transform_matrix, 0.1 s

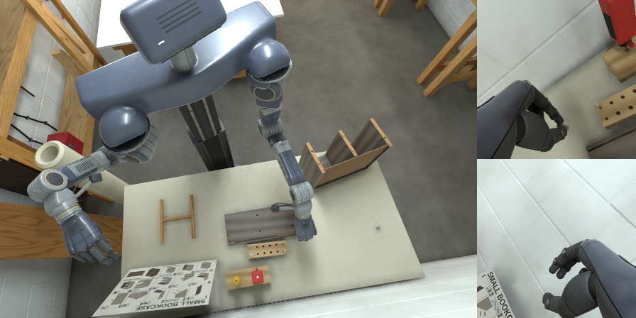R 297 -412 1334, 52 0 -86, 82 27 50, 30, tips 15 24 124, 23 69 125, 6 69 126, -10 40 66, -21 39 59. L 482 135 958, 1 -1 -100, -96 28 -1, 0, tips 15 -37 124, 16 -55 126, 7 -45 64, -10 -43 57, -22 -41 52. Base. Camera 518 -63 2031, -39 12 -91, 46 89 -8
right matrix: -0.231 0.824 0.517 0.297 0.962 0.272 -0.005 -0.412 -0.145 0.496 -0.856 1.334; gripper: 0.030; thumb: 0.015 0.024 0.124; index: 0.023 0.069 0.125; middle: 0.006 0.069 0.126; ring: -0.010 0.040 0.066; little: -0.021 0.039 0.059
left matrix: -0.281 -0.960 0.009 0.482 -0.960 0.281 -0.009 0.135 0.006 -0.011 -1.000 0.958; gripper: 0.000; thumb: 0.015 -0.037 0.124; index: 0.016 -0.055 0.126; middle: 0.007 -0.045 0.064; ring: -0.010 -0.043 0.057; little: -0.022 -0.041 0.052
base: 0.000 0.000 0.000

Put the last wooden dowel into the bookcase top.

right matrix: -0.231 0.824 0.517 0.297 0.962 0.273 -0.006 -0.412 -0.147 0.496 -0.856 1.334; thumb: 0.015 0.025 0.124
left matrix: -0.276 -0.961 0.000 0.482 -0.961 0.276 -0.002 0.182 0.002 -0.001 -1.000 0.985; gripper: 0.001; thumb: 0.016 -0.045 0.122; index: 0.017 -0.048 0.123; little: -0.021 -0.041 0.052
